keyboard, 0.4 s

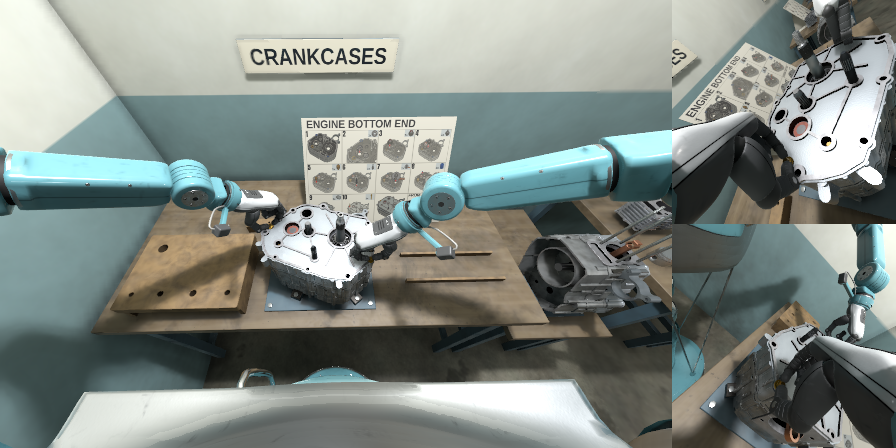R 78 471 258, 0 100 0, -100 0 0, 0, tips 17 34 106, 19 55 108, 6 44 66. L -170 470 356, 0 100 0, -76 0 -65, 1, tips 18 -34 107, 19 -55 108, 7 -45 64. Base. Camera 653, 0 79 61, 100 0 0

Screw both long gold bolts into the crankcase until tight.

R> s1 e16 x1 middle 0 0 -2 L> e16 x1 thumb 0 -1 0 middle 0 0 -2
